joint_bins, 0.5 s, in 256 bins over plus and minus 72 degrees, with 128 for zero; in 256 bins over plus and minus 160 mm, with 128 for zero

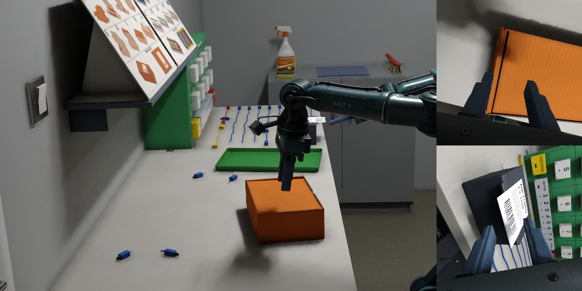R joints 112 122 -129 115 38 -8 -56, 400 -537 87, 94 -8 -34, 34 -3 94, 36. L joints 95 44 -89 69 93 -85 32, 598 301 147, 15 -9 -98, 10 -99 11, 40. Torso joints 377. Base. Camera 655 1799 667, 6 -96 -28, -100 -4 -6

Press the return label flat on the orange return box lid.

134 124 124 124 127 127 130 0 128 128 128 128 128 128 128 93 128 128 128 128
